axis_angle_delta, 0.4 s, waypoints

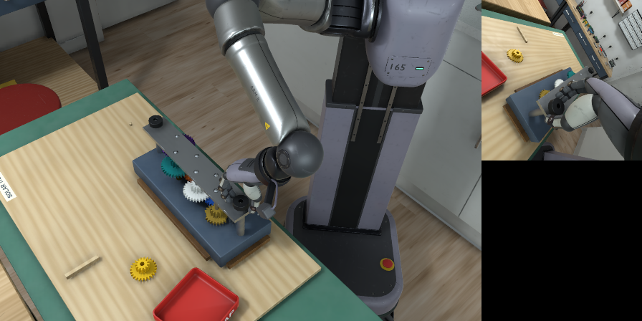R 449 -315 1013, 0 0 -100, -50 -87 0, 35, tips 13 16 104, 20 63 105, 5 63 105, -8 34 55. Base. Camera 1004 -263 1730, -67 -6 -74, -10 99 1

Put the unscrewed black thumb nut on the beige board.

position: -0.1 -0.1 0.0; rotation: -0.26 -0.07 -0.96 0.3; gripper: 3.0; thumb: 0.0 0.4 0.0; index: 0.0 -0.3 0.0; middle: 0.0 -0.4 0.0; ring: 0.0 0.0 -0.1
base: 0.0 0.0 0.0
